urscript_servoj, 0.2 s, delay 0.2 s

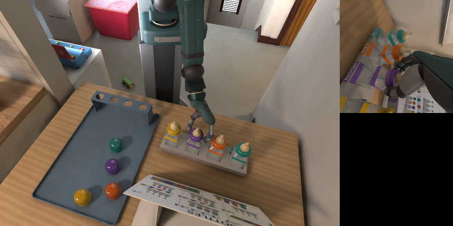R joints -7 39 120 -25 -44, 610 55 131, 33 -38 -87, 76 65 1, 51, tips 15 14 124, 21 80 125, 4 80 125. Torso joints 708. Base. Camera 1000 -118 812, -59 10 -80, 14 99 2
servoj([-0.1212, 0.6736, 2.0874, -0.4325, -0.7603])
rq_move(120)
set_thumb([0.015, 0.014, 0.124])
set_index([0.021, 0.080, 0.125])
set_middle([0.004, 0.080, 0.125])
set_torso([0.708])
set_base([0.000, 0.000, 0.0000])

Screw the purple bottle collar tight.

servoj([-0.0669, 0.6693, 1.9893, -0.1740, 0.0344])
rq_move(167)
set_thumb([0.016, 0.026, 0.123])
set_index([0.020, 0.071, 0.124])
set_middle([0.004, 0.076, 0.125])
set_base([0.000, 0.000, -0.0003])
